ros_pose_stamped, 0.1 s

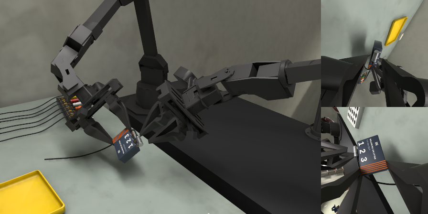R 346 -182 933, -37 64 -68, 67 -32 -67, 45. L 316 -114 955, 62 -51 -59, 66 -7 75, 28. Camera 609 343 1257, -53 -75 -40, -82 58 0
right_pose: {position: {x: 0.3461, y: -0.1816, z: 0.9331}, orientation: {x: -0.812, y: -0.423, z: 0.018, w: 0.401}}
right_gripper: {position: 0.0446}
left_pose: {position: {x: 0.3160, y: -0.1142, z: 0.9550}, orientation: {x: 0.723, y: 0.524, z: 0.113, w: 0.436}}
left_gripper: {position: 0.0280}

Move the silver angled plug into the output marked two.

right_pose: {position: {x: 0.3461, y: -0.1816, z: 0.9331}, orientation: {x: -0.812, y: -0.424, z: 0.018, w: 0.401}}
right_gripper: {position: 0.0346}
left_pose: {position: {x: 0.3236, y: -0.1166, z: 0.9494}, orientation: {x: 0.723, y: 0.523, z: 0.114, w: 0.437}}
left_gripper: {position: 0.0282}
